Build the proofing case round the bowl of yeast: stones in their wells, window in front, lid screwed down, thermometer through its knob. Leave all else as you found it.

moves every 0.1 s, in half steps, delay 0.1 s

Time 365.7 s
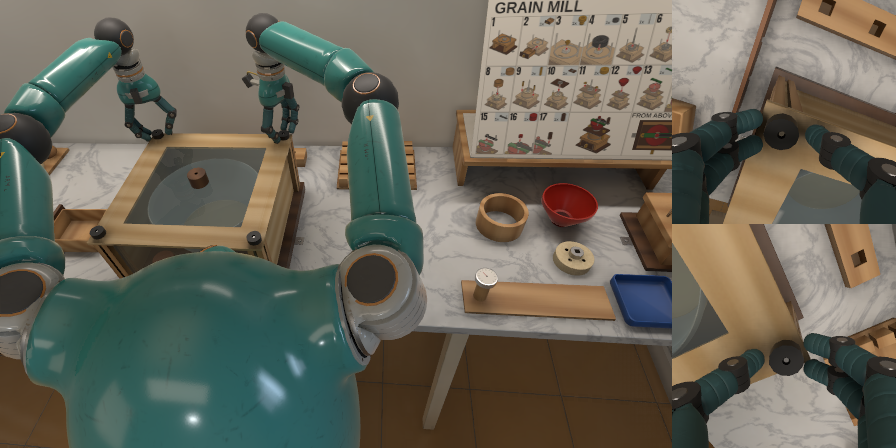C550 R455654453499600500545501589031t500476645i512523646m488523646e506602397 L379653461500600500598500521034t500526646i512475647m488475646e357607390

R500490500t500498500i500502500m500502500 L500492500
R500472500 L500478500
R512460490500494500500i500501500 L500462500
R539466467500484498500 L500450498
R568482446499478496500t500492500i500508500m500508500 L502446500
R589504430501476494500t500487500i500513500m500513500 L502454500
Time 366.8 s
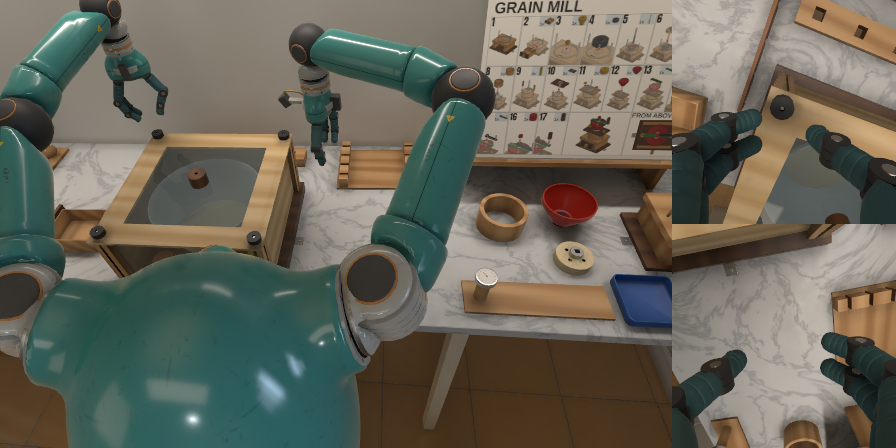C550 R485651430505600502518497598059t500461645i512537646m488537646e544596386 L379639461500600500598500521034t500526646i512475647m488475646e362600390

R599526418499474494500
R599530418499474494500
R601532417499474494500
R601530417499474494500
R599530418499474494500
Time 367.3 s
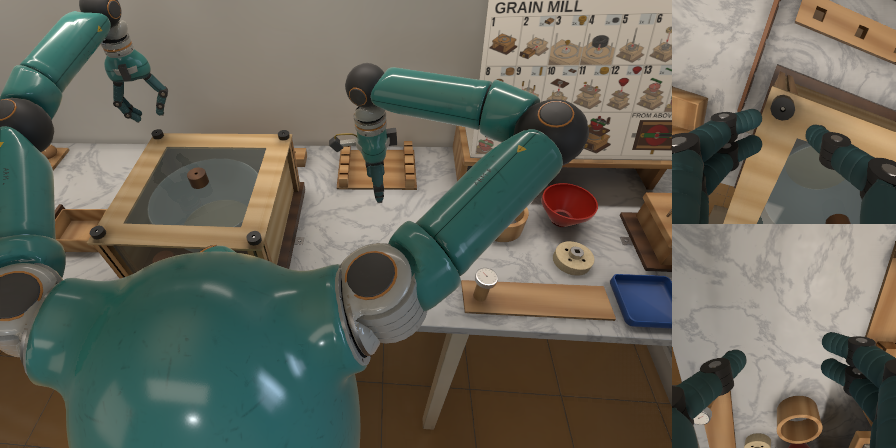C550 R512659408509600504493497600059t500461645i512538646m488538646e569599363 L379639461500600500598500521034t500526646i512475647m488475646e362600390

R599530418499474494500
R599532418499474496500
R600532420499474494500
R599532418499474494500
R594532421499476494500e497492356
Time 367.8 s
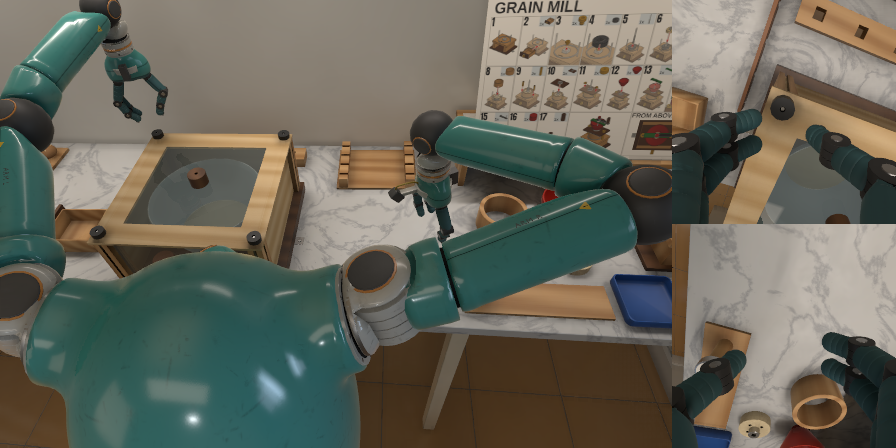C550 R539668386512599507469497595059t500461645i512538646m488538646e583598328 L379639461500600500598500521034t500526646i512475647m488475646e362600390

R587530428499478496500
R571526441499480496500
R552524458499484496500
R528518477500490498500
R513508492
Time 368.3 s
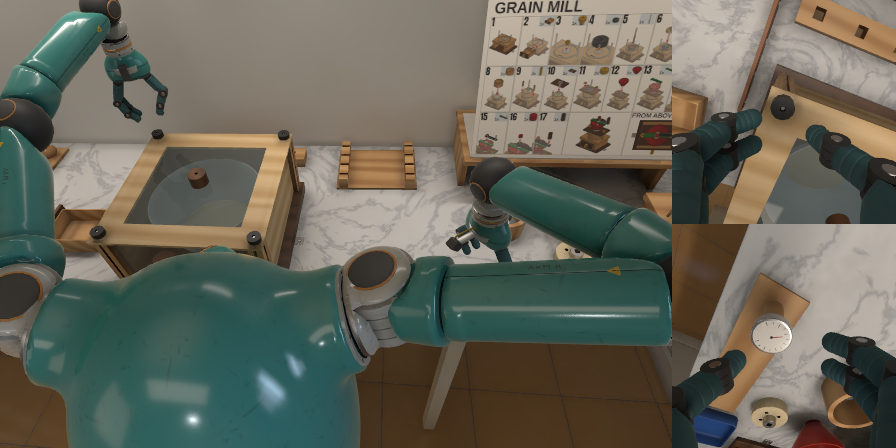C550 R560676369514598510451498587059t500461645i512538646m488538646e579596297 L379639461500600500598500521034t500526646i512475647m488475646e362600390

hold
hold
hold
hold
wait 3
R498512498t500501500i500499500m500499500
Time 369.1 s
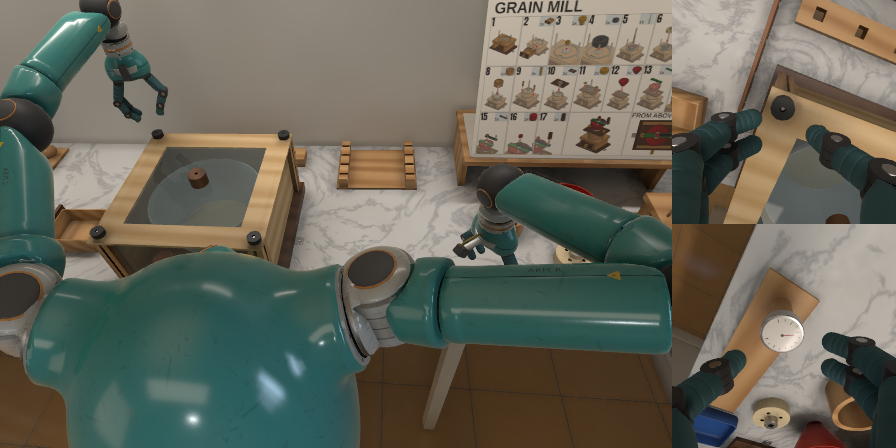C550 R562677368515598510449499586059t500461645i512538646m488538646e579596296 L379639461500600500598500521034t500526646i512475647m488475646e362600390

R495524495502500498500t500505500i500496500m500497500
R497530496t500503500i500497500
R500528498500500500500t500504500i500497500m500497500
R500524500t500508499i500493499m500493499
R500520500t500502500i500498500m500499500
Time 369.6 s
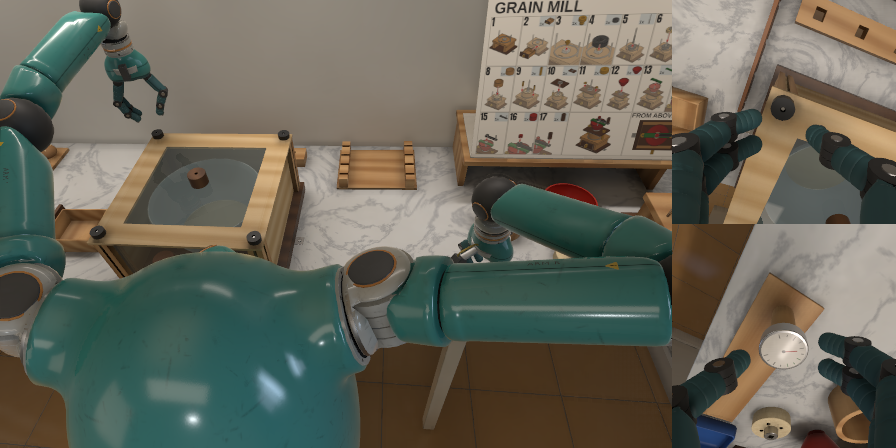C550 R561683368515598510449499586052t500465645i512534646m488535646e579595298 L379639461500600500598500521034t500526646i512475647m488475646e362600390

R500512500t500498500i500501500
Rt500496501m500502501
hold
Rt500504500i500496500m500496500
Rt500505500m500495500
Rt500505500m500495500
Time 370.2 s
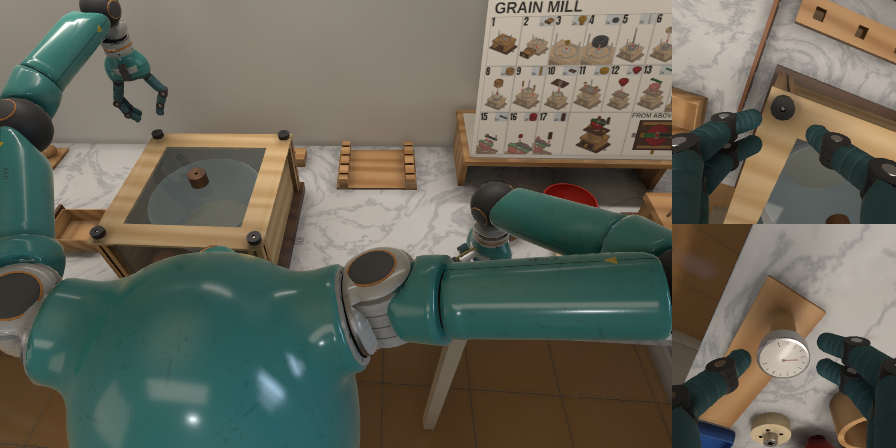C550 R561685368515598510449499586051t500466645i512533646m488533647e580595299 L379639461500600500598500521034t500526646i512475647m488475646e362600390

Rt500505500i500496500m500495500
Rt500505500i500496500m500495500
Rt500505500i500496500m500495500
Rt500499500i500496500m500500501
Rt500499500i500496500m500501500
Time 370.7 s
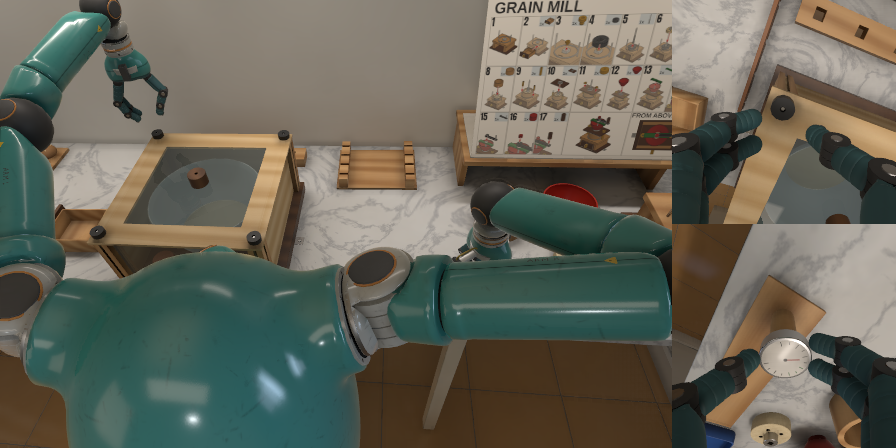C550 R561685368515598510449499586037t500473646i512527646m488527647e579595299 L379639461500600500598500521034t500526646i512475647m488475646e362600390

Ri500496501
Ri500496500m500500499
Rt500503499i500499499m500497499
Rt500507499i500497499m500494499
Rt500507498i500497499
Rt500507498i500496499m500495499
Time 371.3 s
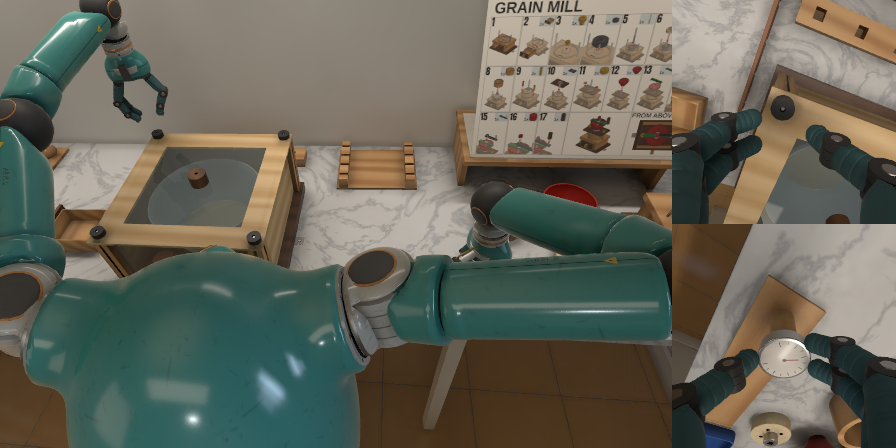C550 R561685368515598510450499586036t500472645i512524646m488526646e579595299 L379639461500600500598500521034t500526646i512475647m488475646e362600390

Rt500507498i500494498m500494499
Rt500508498i500493498m500493498
hold
R500498500t500506499i500495499m500495499
R500482500t500505499i500496499m500497500
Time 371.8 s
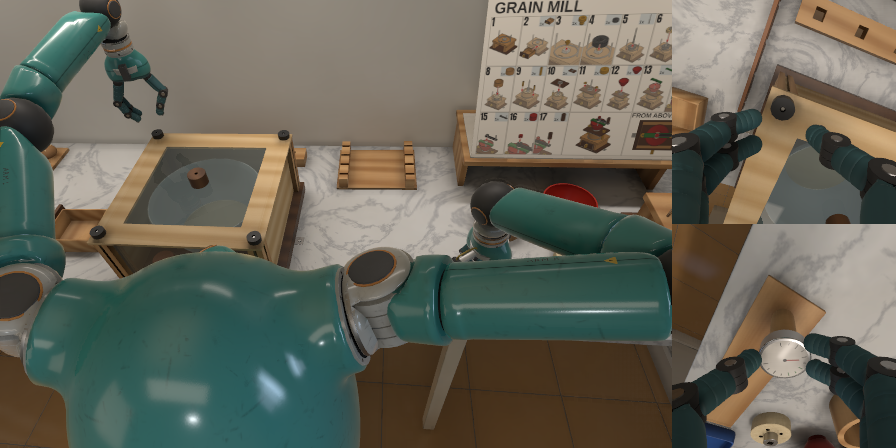C550 R561685368515598510449499586033t500474645i512523646m488525646e579595299 L379639461500600500598500521034t500526646i512475647m488475646e362600390

R500460500e494506477
R500438500t500504499i500497500m500497500e493508469
R498422500t500504500i500497500m500496500e493506471
R491416508500498500500t500502501i500498501m500497501e498504488
R490446510t500502502i500497501m500497501
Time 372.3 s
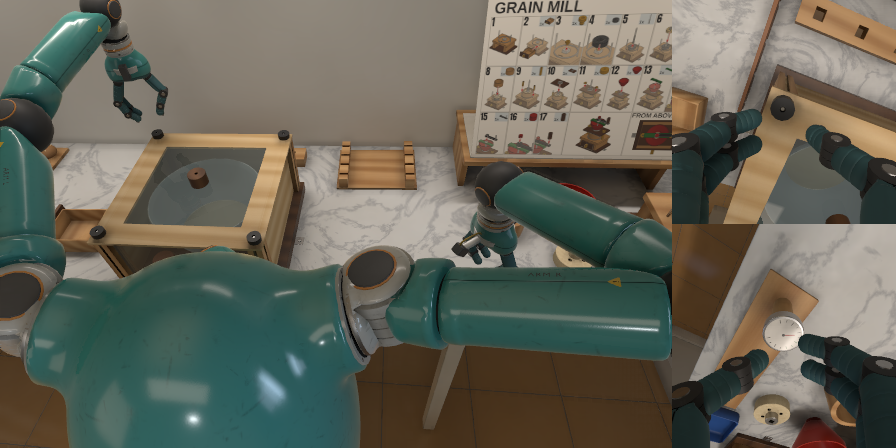C550 R561672368515598511449498586022t500480644i512519646m488520646e578596293 L379639461500600500598500521034t500526646i512475647m488475646e362600390

Rt500502501i500497501m500497501
Rt500504500i500496500m500495500
Rt500505500i500495500m500495500
Rt500505500i500495500m500495500
R500500500t500504500i500495500m500495500
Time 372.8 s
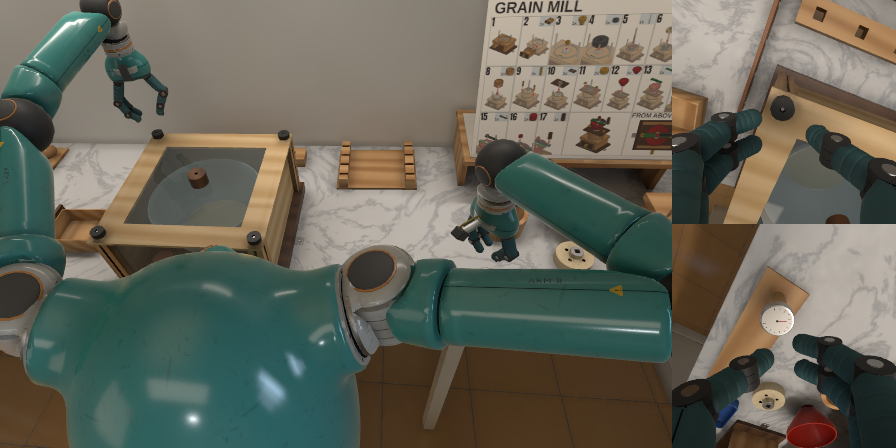C550 R560665369515598511449499586013t500484645i512514646m488515647e578597294 L379639461500600500598500521034t500526646i512475647m488475646e362600390

Rt500505500i500495500m500495500 L500502500
Rt500505500i500495500m500495500
Rt500499500i500501500m500501500
R502506500t500488500i500512500m500512500
R504514499t500479500i500521500m500520500
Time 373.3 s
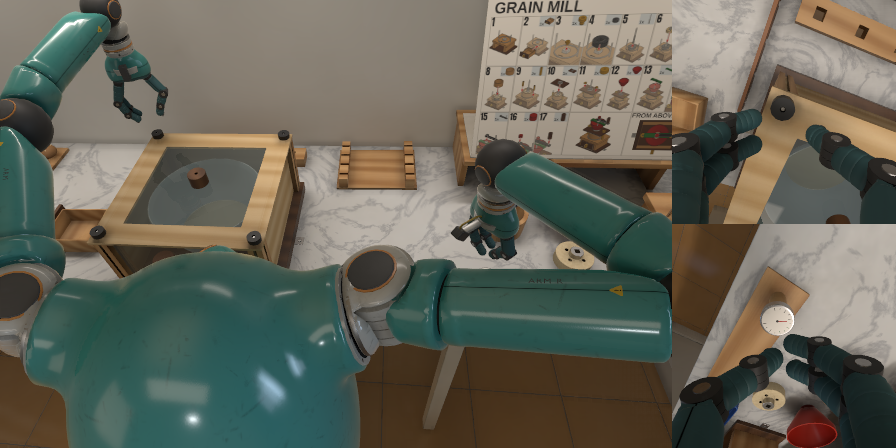C550 R560665369515598511449499586001t500490645i512508647m488509647e578597294 L379639461500600500598500521034t500526646i512475647m488475646e362600390

R504518497t500476500i500525500m500524500
R504520497
R506522499
R506522499
R506520499
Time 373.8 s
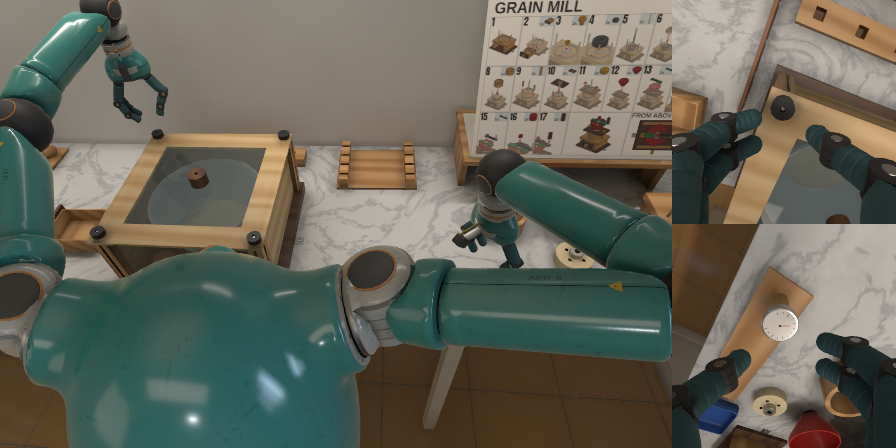C550 R561670369515598511449499586053t500464646i512534647m488534647e578596294 L379639461500600500598500521034t500526646i512475647m488475646e362600390

R504520497
R506522499
R506522499
R506520499
R504518499
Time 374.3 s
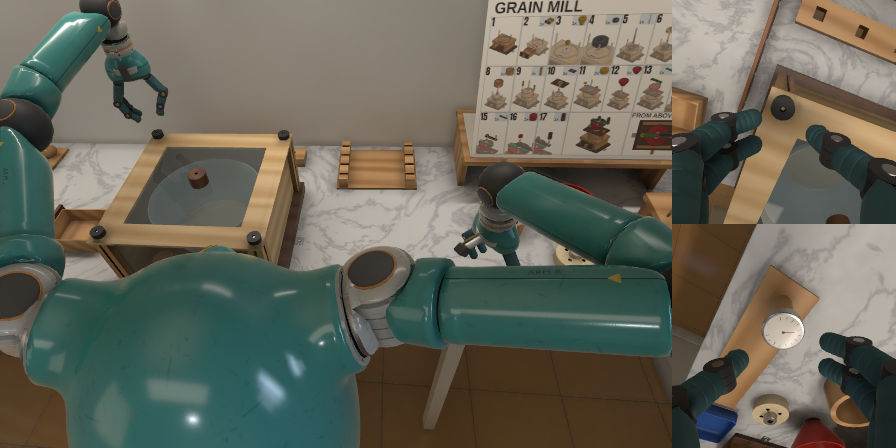C550 R563676368515598511449499586055t500463645i512536647m488536647e578596295 L379639461500600500598500521034t500526646i512475647m488475646e362600390

R502512500
hold
hold
R500510500t500502500i500498500m500498500
R500522500t500503500m500497500
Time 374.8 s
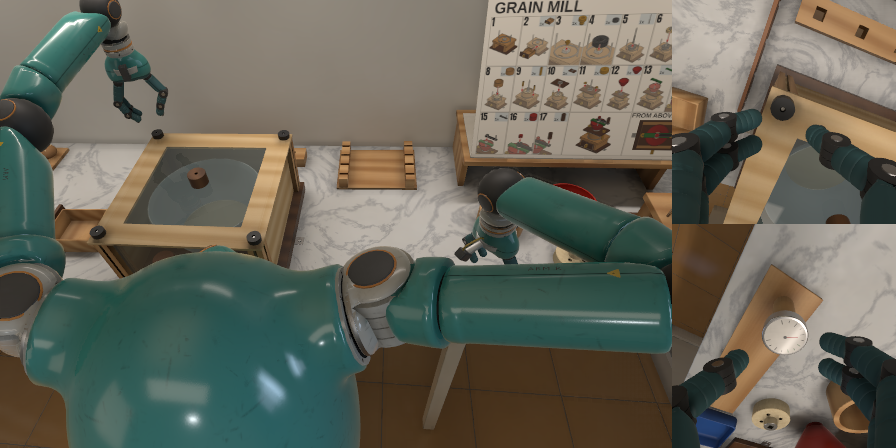C550 R563679368515598511449499586055t500463645i512536647m488536647e578595296 L379639461500600500598500521034t500526646i512475647m488475646e362600390

R500528500498500500500t500501500i500499500m500499500
R500528500i500499500
R500528500
R500524498
R500512498
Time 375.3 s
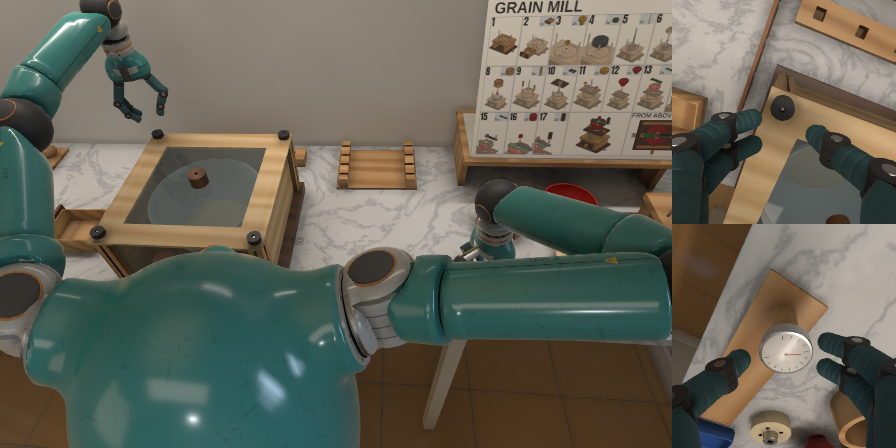C550 R563686368515598510449499586052t500465645i512534647m488534647e580595300 L379639461500600500598500521034t500526646i512475647m488475646e362600390

R500504500
hold
Rt500504500i500496500m500495500
Rt500505500i500495500
Rt500505500i500495500m500495500
Rt500505500i500495500m500494500
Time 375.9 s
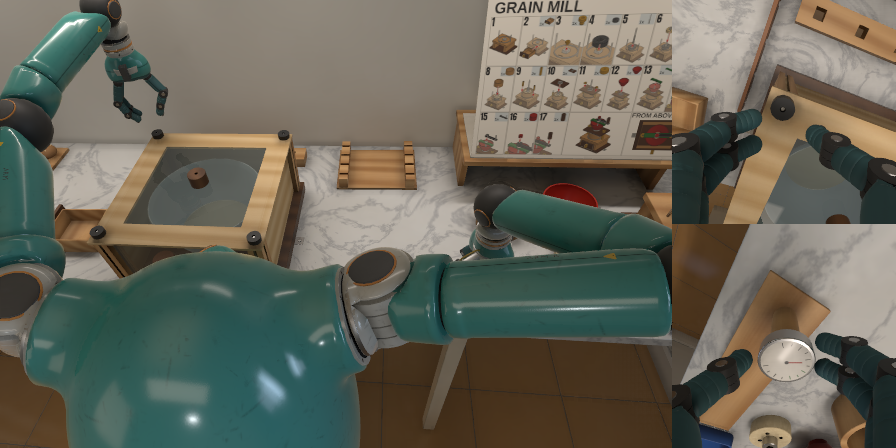C550 R563687368515598510449499586047t500467646i512532647m488531647e580595301 L379639461500600500598500521034t500526646i512475647m488475646e362600390

Rt500505500i500495500m500494500
Rt500505500i500495500m500494500
Rt500501500i500499500m500498500
Rt500505499i500496499m500496499
Rt500510497i500492498m500492498
Rt500514496i500489497m500489497
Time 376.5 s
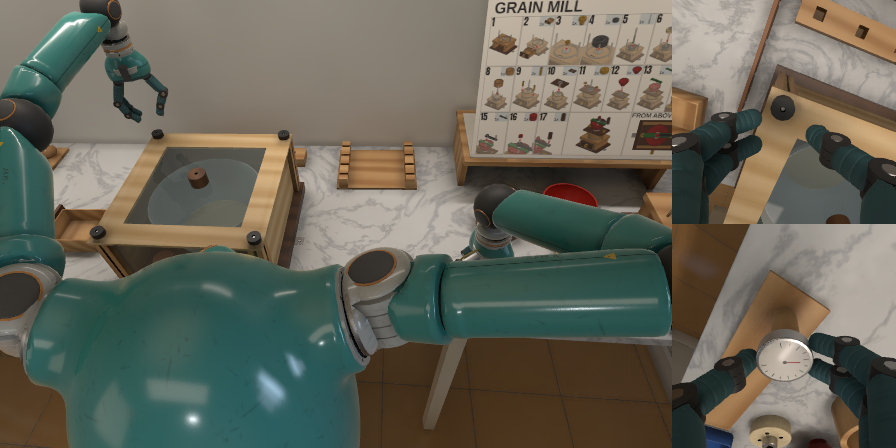C550 R563687368515598510449499586038t500472646i512527647m488526647e580595300 L379639461500600500598500521034t500526646i512475647m488475646e362600390

hold
Rt500514496i500489497m500489497
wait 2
R500480500e497506484
R500458500e496506474
R498436500500500502500
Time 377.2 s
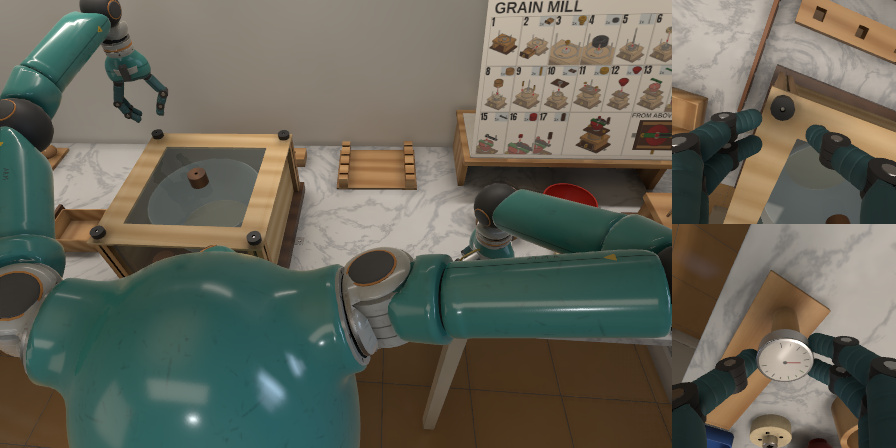C550 R563686368515598510449499586036t500473645i512526647m488525647e580596299 L379639461500600500598500521034t500526646i512475647m488475646e361600390

R498422500
R489414506500496500500
R476410514500492500500
R451416531500486500500e515510538
R425424548500478500500
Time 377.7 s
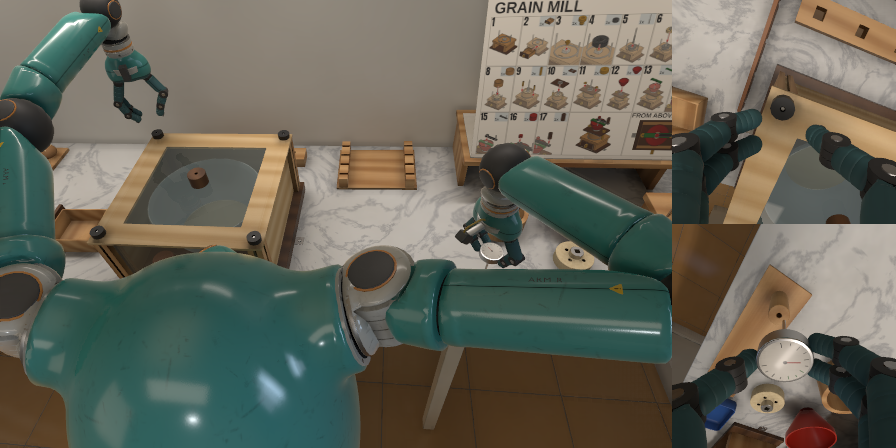C550 R560665369514598511446499584036t500473645i512526647m488525647e578596293 L379639461500600500598500521034t500526646i512475647m488475646e362600390

R412428556500474500500
R411432558498474500500
R408436557498474500500
R406440555500472500500
R399446552502474500500
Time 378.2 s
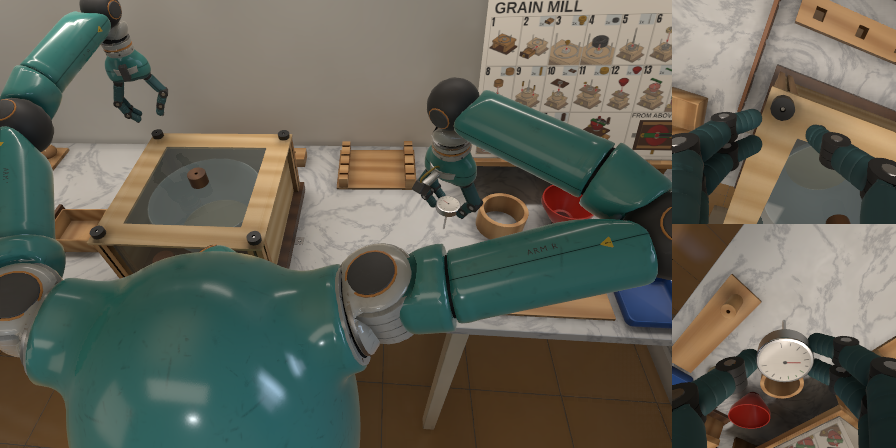C550 R538645383512598513429500570036t500473645i512526647m488525647e582596321 L379639461500600500598500521034t500526646i512475647m488475646e362600390

R395454551500476500500
R391462548500476502500e451478624
R388468544500476502500e439476614
R385472540502476500500e426474608
R381478537500478500500
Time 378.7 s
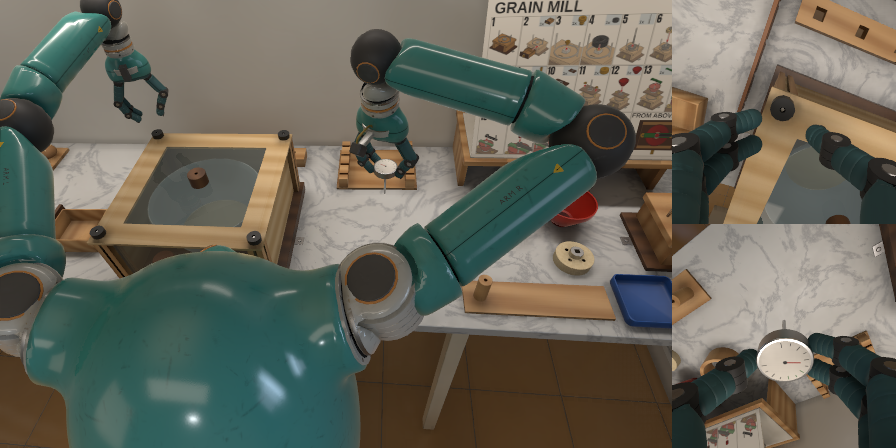C550 R509633396509598516414499552036t500473645i512526647m488525647e571591356 L379639461500600500598500521034t500526646i512475647m488475646e362600390

R380482535500480502500
R380488535500480502500
R380492531502480500500
R377494530502480500500e395484561
R377496528500482502500e393486549
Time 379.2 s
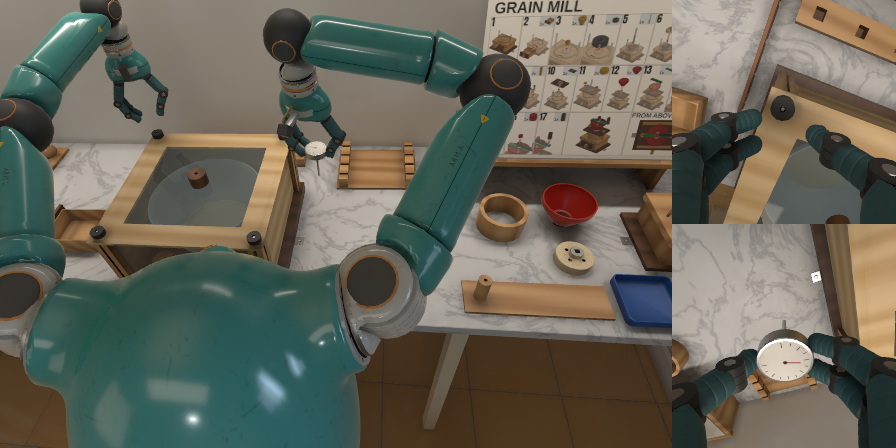C550 R476629405506598517406500534036t500473645i512526647m488525647e545587380 L379639461500600500598500521034t500526646i512475647m488475646e362600390

R377500526500482502500e392492541
R377500526502482502500
R379502527502482500500
R379502527500482500500
R381502525500482502500
